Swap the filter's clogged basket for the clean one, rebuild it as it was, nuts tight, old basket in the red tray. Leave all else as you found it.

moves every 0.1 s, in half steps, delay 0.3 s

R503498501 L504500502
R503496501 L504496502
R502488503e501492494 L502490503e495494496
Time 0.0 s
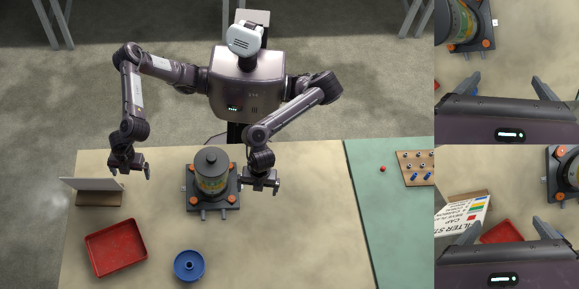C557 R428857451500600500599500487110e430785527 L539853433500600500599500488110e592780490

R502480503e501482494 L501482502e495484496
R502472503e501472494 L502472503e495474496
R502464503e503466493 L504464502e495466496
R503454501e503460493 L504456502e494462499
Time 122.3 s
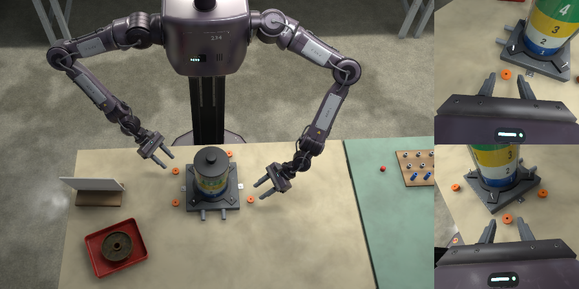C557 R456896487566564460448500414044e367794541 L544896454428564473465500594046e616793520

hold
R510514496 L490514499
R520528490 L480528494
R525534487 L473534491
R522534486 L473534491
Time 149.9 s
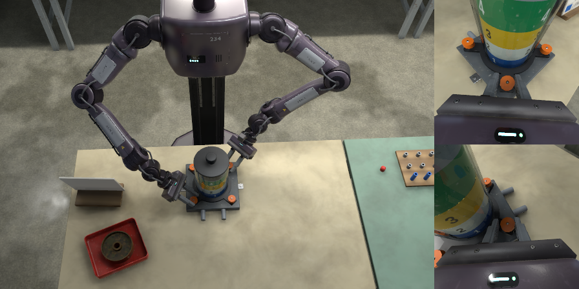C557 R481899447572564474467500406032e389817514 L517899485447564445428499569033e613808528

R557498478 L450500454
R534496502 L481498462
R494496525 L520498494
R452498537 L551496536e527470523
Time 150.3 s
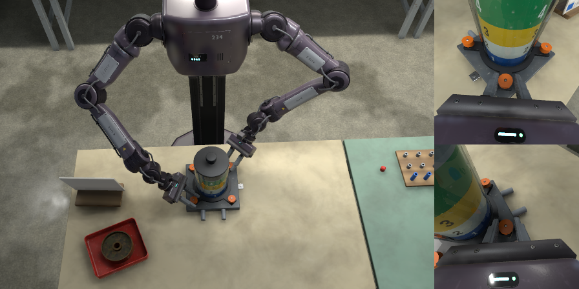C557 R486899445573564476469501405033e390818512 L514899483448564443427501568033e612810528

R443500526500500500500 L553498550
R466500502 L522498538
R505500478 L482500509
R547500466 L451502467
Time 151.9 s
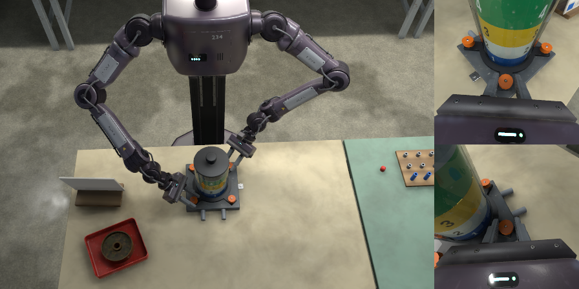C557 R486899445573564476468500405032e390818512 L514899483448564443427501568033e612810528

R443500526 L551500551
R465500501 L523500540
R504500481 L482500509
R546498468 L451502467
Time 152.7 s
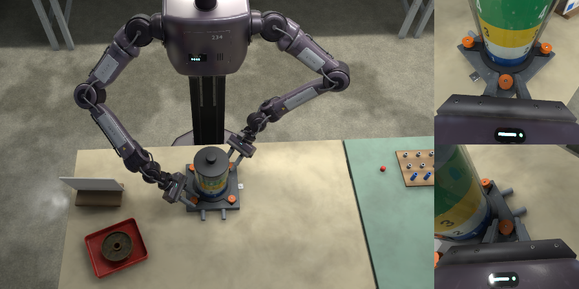C557 R486899445573564476468500405032e390818512 L514899483448564443427501568033e612809528

R443500526 L553500554
R466498502 L524500542
R508498479 L482500509
R547500466 L451502464
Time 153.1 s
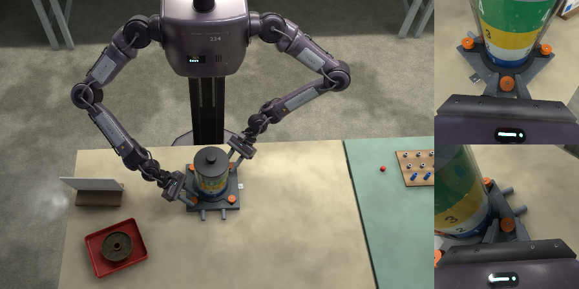C557 R481899447572564474467499406032e388817514 L517899485447564445428499569033e613808528

R554502480 L451500453
R533498503 L479496463
R513496520 L506498480
L508498495
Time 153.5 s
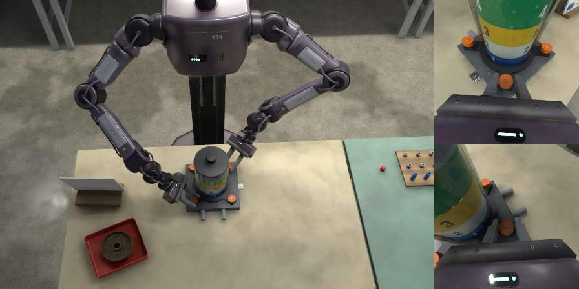C557 R486899445573564476468500405032e390818512 L514899483448564444427501568033e612810528

hold
hold
hold
R466502521 L533500529e515482512
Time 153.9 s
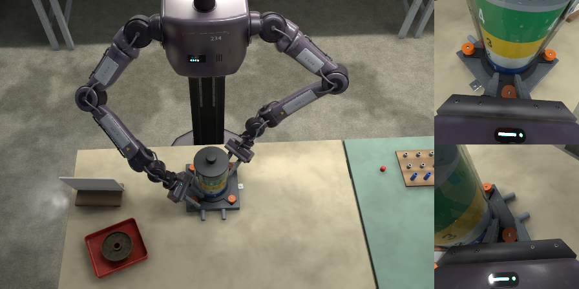C557 R489898446573564474467500406032e392819512 L513899479447564444427500569032e611810526

R437502528 L553500554
R442506517 L541504554500498496500
R482502490 L502502529
R527500468 L466500488
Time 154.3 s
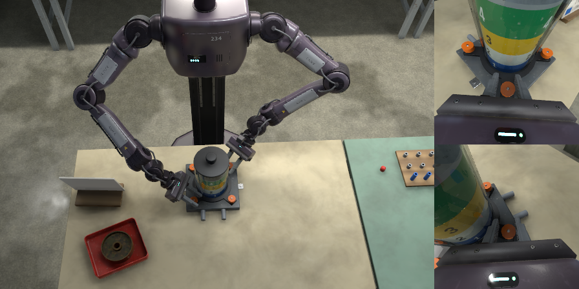C557 R484898446573564474467499406032e390818513 L515898483446564445428499569034e612809527

R557500471 L447500453
R549500491 L462502455
R519498514 L499500477
R475498535 L538498516
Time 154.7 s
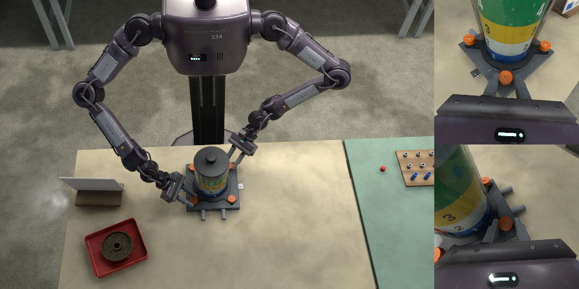C557 R484899445573564476468500405033e389817513 L515899485449564443426501568033e613808529

R443496534 L554496551
R449500516 L541502554
R479500492 L502500529
R526498470 L464502487
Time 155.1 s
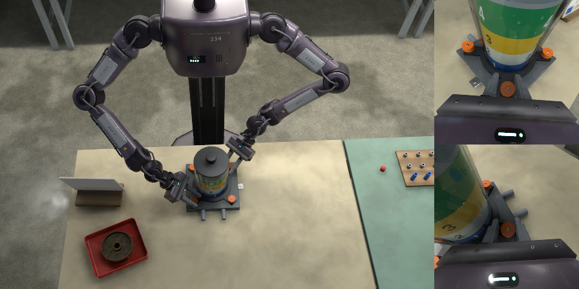C557 R482899447573564474467500406033e388816514 L517899484447564445427499569033e614807530

R557502471 L447502453
R549500488 L461502454
R519498514 L495498473
R473500536 L533498515
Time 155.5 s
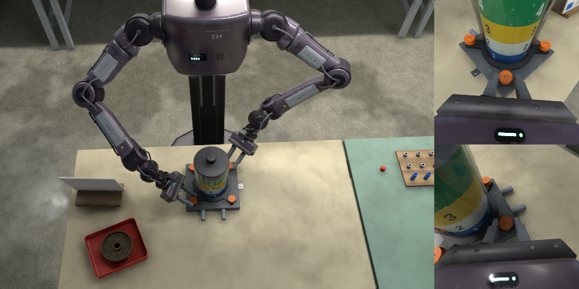C557 R484899446573564476468500405032e389816513 L516899485449564443426501567033e613808530

R440496533 L554498551e529472527
R441506519 L542506556
R477502493 L512508537
R528496470 L469500491
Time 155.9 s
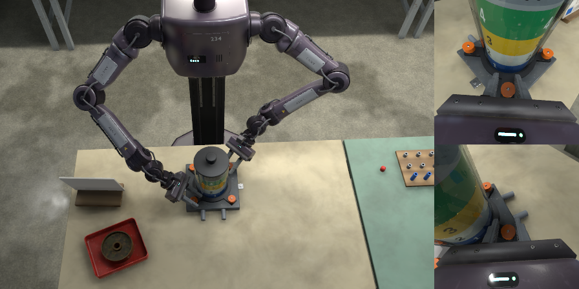C557 R485898446573563474467499406032e390818513 L514898482446563444427499569034e612809528

R560500472 L448500455
R549502488 L462500455
R517500513 L495498473
R472498534 L533498515
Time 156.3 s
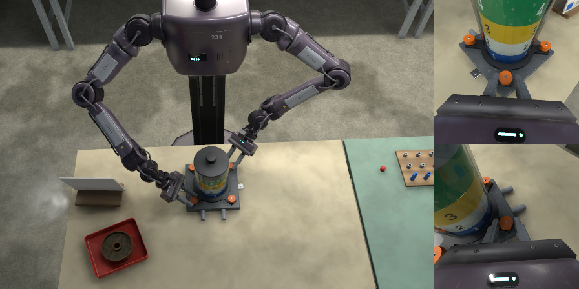C557 R484899446573564476468500405032e389817513 L516899485449564443426501567033e613809529

R442496532 L554498548
R443504519 L540504553
R475500494 L510504534
R524498471 L469500491
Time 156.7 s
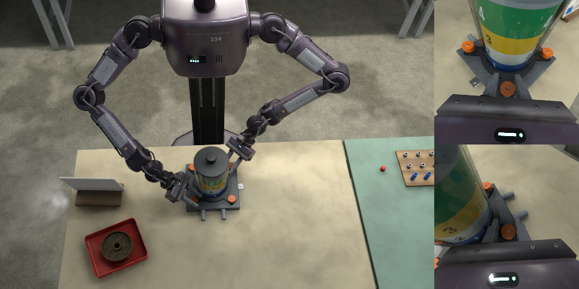C557 R483899447573564474467500406032e388817514 L516898484446564445427499569033e613808529

R557502471 L446500456
R549502488 L462500455
R523498509498500501500 L493498471
R488498519500484500500 L516498506500498500500
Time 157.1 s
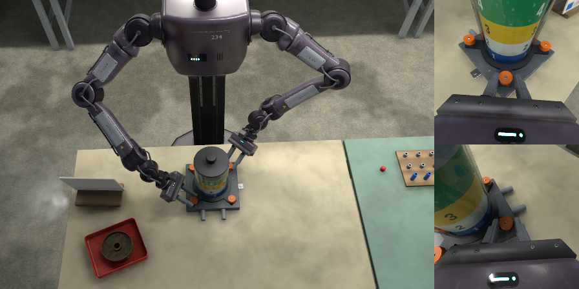C557 R484899446573564476468500405033e389816513 L516899485449564443426501567033e613809530

R470498512499468498500 L522498531499492498500
R475500509500462500500 L521500529500490500500
R493498504500462500500 L509500514500490500500
R502500503500462500500 L501500502500490500500
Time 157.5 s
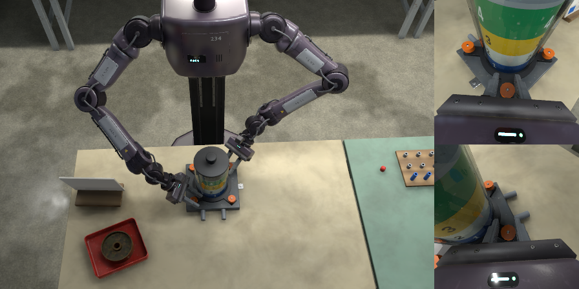C557 R486899446575564481476500403032e391818510 L514899481449564443426500567032e611810527

R502500503500460500500 L499498498500492500500
R500498504500460500500 L500498500500492500500e493506493
R499496506500464500500e551468442 L499498503500492500500
R498496504500478500500 L499500503500494500500
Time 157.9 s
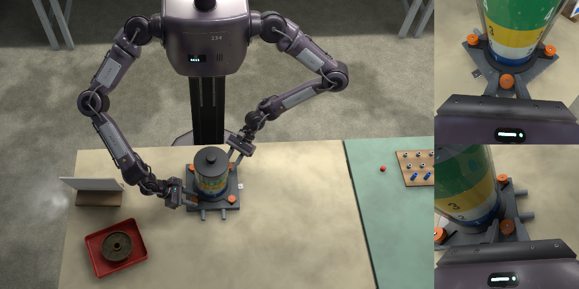C557 R484899447577564504505500400032e396814501 L516899484453565440421500561032e612811530

hold
hold
R499500503498500501468 L499498503500500500468
hold
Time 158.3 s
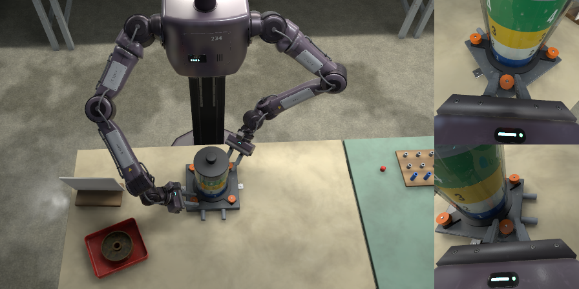C557 R484899447575564520526500403032e405808490 L516899484456565438418500558032e610812529

hold
hold
hold
hold
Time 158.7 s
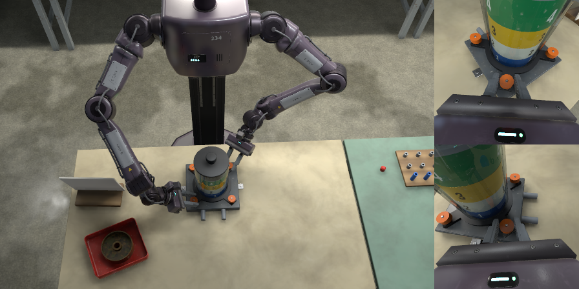C557 R484899447574564520526500403032e405808490 L516899484456565438418500558032e610812529

R501498502500502500500 L501498502500502500500
R501498502500516500500e478500514 L499498503499516498500
R502498499500532500500 L499498503498532501500
R500498500500540500500 L498498504498542501500
R499498498500540500500 L498498504499542498500
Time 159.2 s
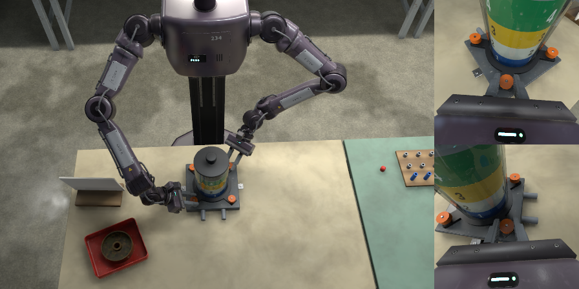C557 R484899447574564519525500403028e405809491 L516899484456565438418500558027e610812529

R497498499502538499500 L498498504499542498500
R497498499502538499500 L499498503500540500500
R497496499502526499500 L499498503498528501500
hold
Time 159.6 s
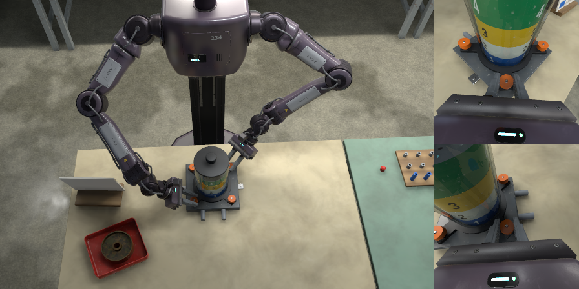C557 R484899447576564497497499400027e394812502 L515899484441565452437500578027e614804527

hold
R498498501500520500500 L499498503500522500500
R497498499500536500500 L499498503498538501500
R497498499500544500500 L500498504498544501500
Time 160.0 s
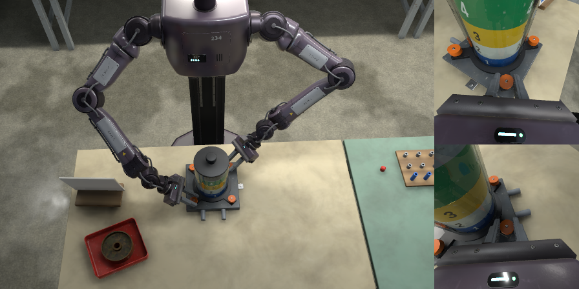C557 R484899446576564488484500401027e392813505 L515899485435565461448500586027e615803526

R496498500500542500500 L500498504499542498500
R497496502500526500500 L502498503499528498500
R497496502500512500500
hold
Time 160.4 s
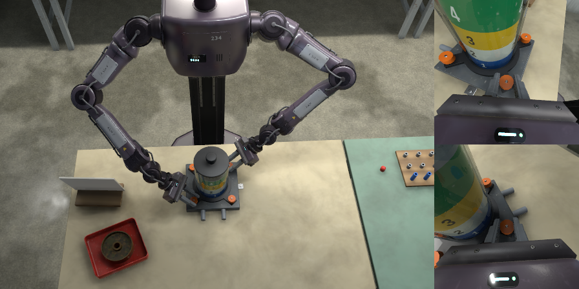C557 R484899446572564473465500406027e389815510 L515899485428564474466500594029e615800523

hold
R498496504499506498517 L503498501500502500515
hold
hold
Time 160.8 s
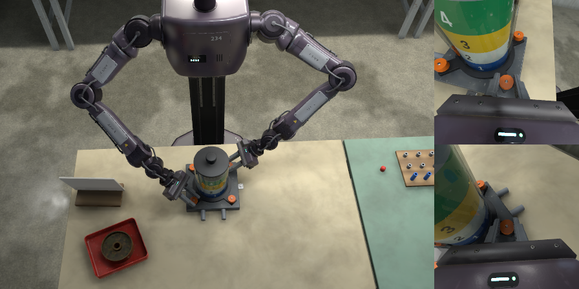C557 R484899445569565467456500410027e388815513 L515899485426564483477500597029e614799521

hold
hold
hold
R492488505 L507490503
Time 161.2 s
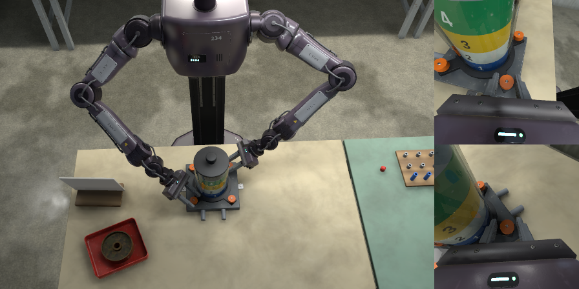C557 R484898446569564465455500411044e388815513 L515899485425564483477500597040e614799521

R475466513 L519474507
R460448530500498500500 L535456511
R449442551500496500500 L549442514497496499500
R445448570500494500500 L563440517500490500500
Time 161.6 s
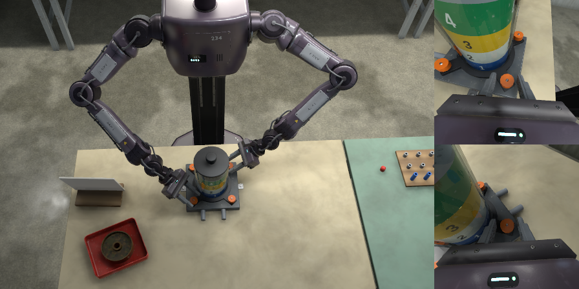C557 R483897446568564465454500411044e387815514 L516897485425564483478500597044e614798521

R445460585500492500500 L571448519500482500500
R446472591500490500500 L573450515500478500519
R447476592500490500500 L572448516500478500500
R449474591500490500508 L555446512500484500540
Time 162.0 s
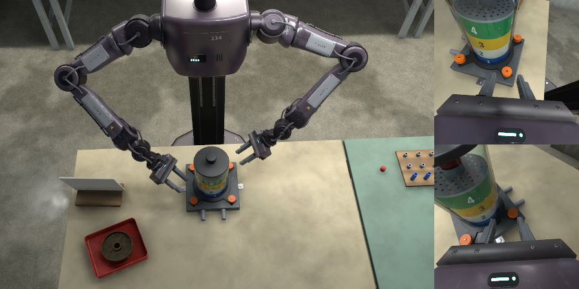C557 R471885458569564467457500410044e375804522 L528885488427565479472500596044e622788532

R449470591499490498500 L529446508500492500540
R459460573501492497540 L509458504500496500540
R476448544502494499540 L501480502500498500540
R490454521500496500540 L500496500500500500540
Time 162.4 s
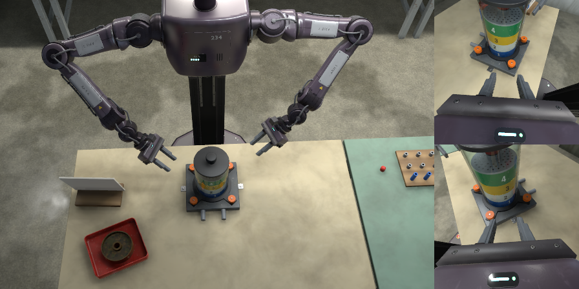C557 R459879478571564472464499407044e366788534 L542874491431565469459500591046e626776552

R497476507500498500540 L502502499500500500528
R501494502500500500530
hold
hold
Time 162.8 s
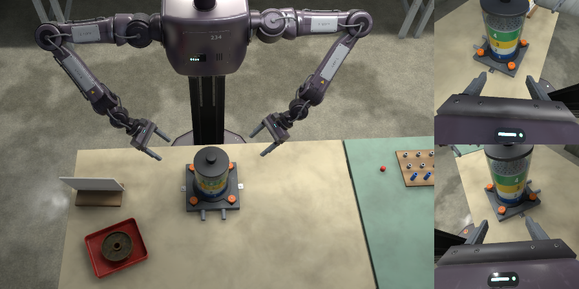C557 R454870487573564475467500405084e364773542 L542870491431565468458500591084e626773557

hold
L499498503
hold
hold
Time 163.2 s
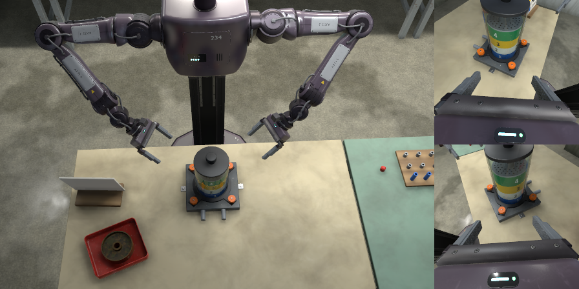C557 R455870487572564475467500406109e364773542 L542870491431565468458500591110e626773557

hold
hold
hold
hold
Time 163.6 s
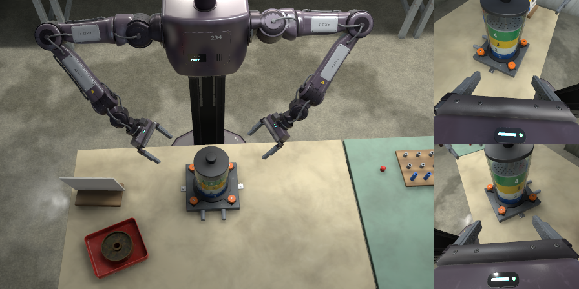C557 R455870487572564475467500406109e364773542 L542870491431565468458500591110e626773557

hold
hold
hold
hold
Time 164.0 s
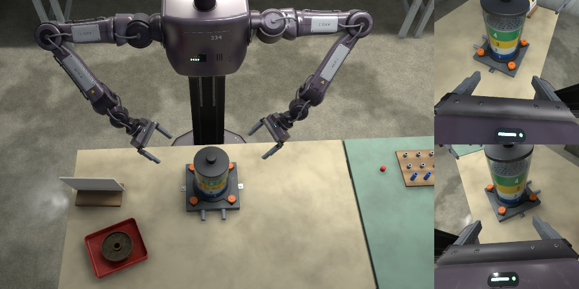C557 R455870487572564475467500406109e364773542 L542870491431565468458500591110e626773557

done
